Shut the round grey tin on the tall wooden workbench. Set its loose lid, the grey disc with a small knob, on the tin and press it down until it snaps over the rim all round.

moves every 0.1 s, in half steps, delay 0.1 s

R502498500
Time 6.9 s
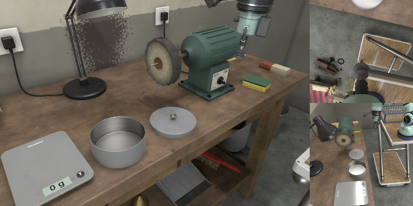C533 R547549374493600498545505589040e637461378

R495506505501496504500
R482518512503490510500
R471526519502486518500
R467534526499484528500
R462540530496482532500
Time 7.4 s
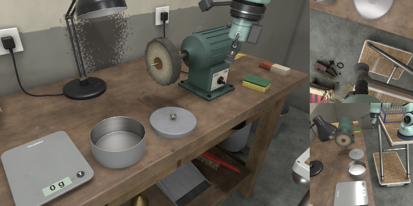C533 R541555378480598497535510593040e637465384

R458542529494480530500
R458548531495478524500
R458554533500474514500
R458560531505474507500
R458566529510474501500
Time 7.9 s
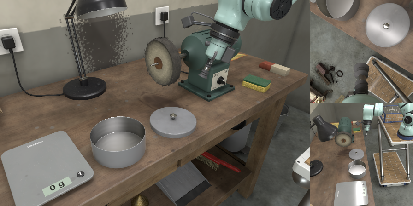C533 R529570387465593488510516598040e630479400

R462568528515474494500
R469568524518474486500
R473566519519476480500
R478564513519480478500
R484562512519482478500
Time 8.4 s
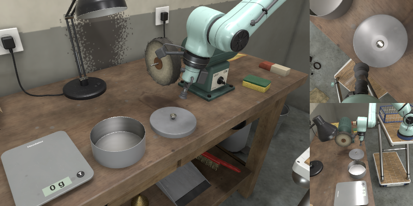C533 R519590393481598496488501599040e609490407

R489560511517484478500
R491550507510488483500
R496536503505494491500
R500520502502498496500
hold
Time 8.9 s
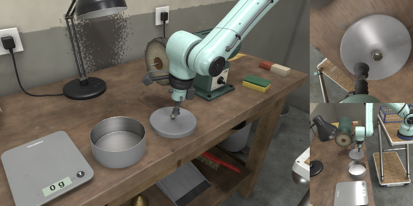C533 R517602395494600504478495597040e596497409

R502498500500500500500
hold
R502498498
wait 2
R504496499
hold
R504496499
hold
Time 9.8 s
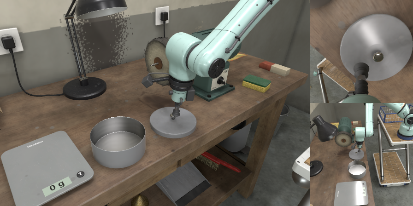C533 R517602395494600504478495597040e596497409

hold
R500510502500500500460
R499524506
R499530506
R500530504
R500528502
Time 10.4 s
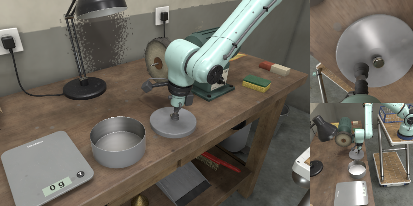C533 R516608396494600504478495597000e594502411

R502522498
R502516498
R502512500
hold
hold
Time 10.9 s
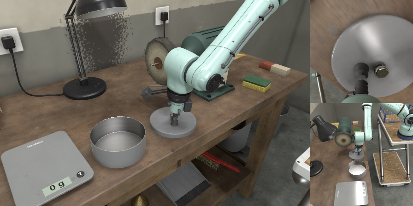C533 R516612396494600504478495597000e593505412

R502486498
R500468498
R497454496e506466485
R493448493
R487450488
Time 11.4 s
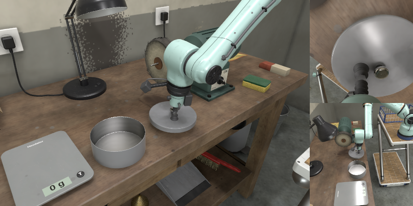C533 R515604395494600504478495597000e594499409

R484456486
R478460481
R474466479
R471474476
R465478471
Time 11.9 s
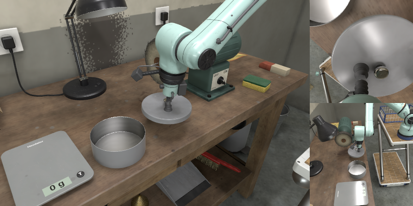C533 R508594390494600504478495597000e591495406

R462484469
R456490464
R447494457
R438498452
R432500447
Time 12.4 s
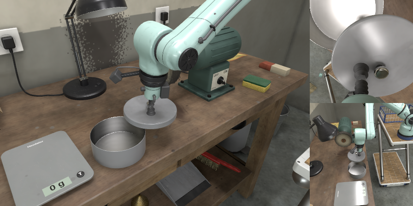C533 R492592377495600504478495597000e578498401

R430502445e431518469
R438502452
R450500462
R465498471
R478498481
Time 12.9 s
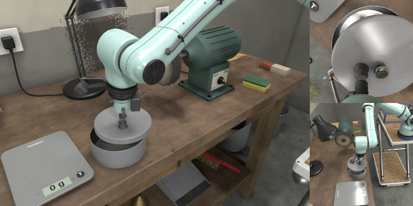C533 R479593367495600504478495597000e563503394

R491498491
hold
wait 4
R502496502
hold
hold
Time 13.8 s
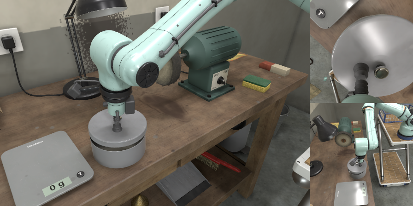C533 R478593366494600504478495597000e562503393

hold
R500508500500500498500
R498516500499500496500
R498518500
R500514500
R502512498
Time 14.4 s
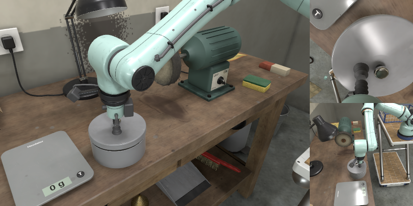C533 R477597366496600503478496597000e560506394

R502512498
R502512498
R502512500
R502510500
R502510500
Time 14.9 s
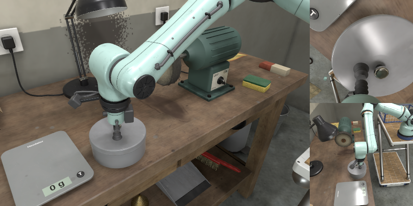C533 R477601366496600503478496597000e559508394

R502512500
R502518500
hold
hold
hold
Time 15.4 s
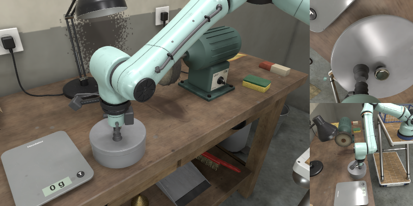C533 R477602366496600503478496597000e559509394

R502504500
R502496500
R502490500
R502484498
R502484498
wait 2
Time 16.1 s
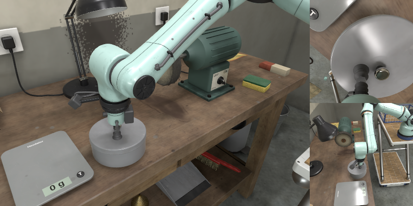C533 R477600366496600503478497597000e559508394

R500494500
hold
R502502500
R502510498
R502506498
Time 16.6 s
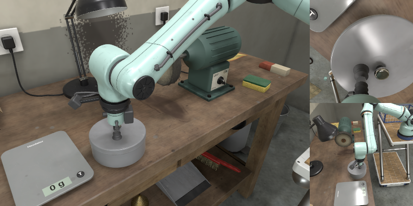C533 R477602366496600503478496597000e559509394

R502500500500500500530
hold
hold
hold
R504496499500498502500
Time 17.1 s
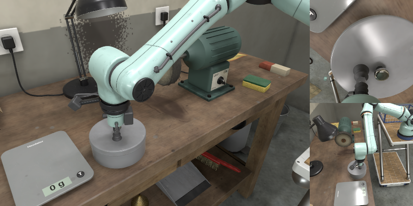C533 R477602366496600503478496597040e559509394

R504482499499498506500
R504464499499498512500
R504458499491496521500
R506458499484498528500e555476529
R506462499480500532500e561482532
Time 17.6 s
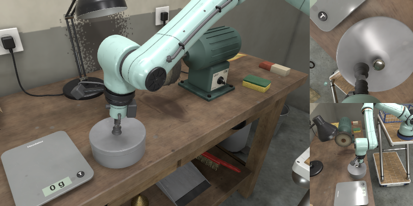C533 R477594366481598496476499597040e568504398

R506466497478500531500
R506468499478500530500
R506470499476500529500
R508470499474502529500
R508470497474502529500
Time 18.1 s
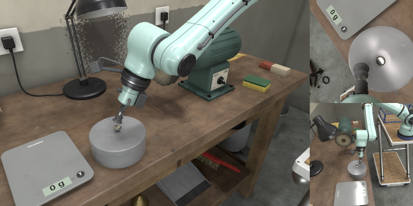C533 R479585365455586476475514596040e583505408

R508468497476502529500
R508466497476502527500
R510468497481500524500
R508474497486500518500
R506484499
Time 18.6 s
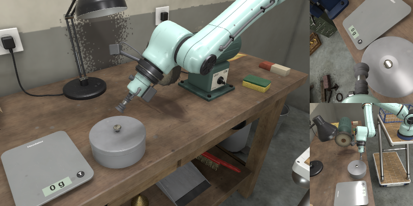C533 R480577365437567461472527592040e596510415

R504494500498500504500
R502498498
hold
hold
hold
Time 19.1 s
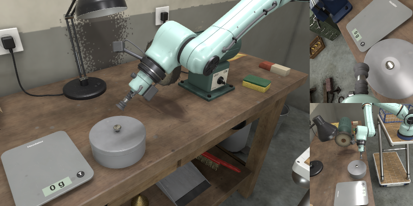C533 R480577365436566460471527592040e597511416

hold
hold
hold
hold
hold
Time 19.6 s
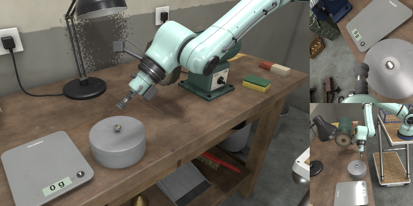C533 R480577365436566460471527592040e597511416

done
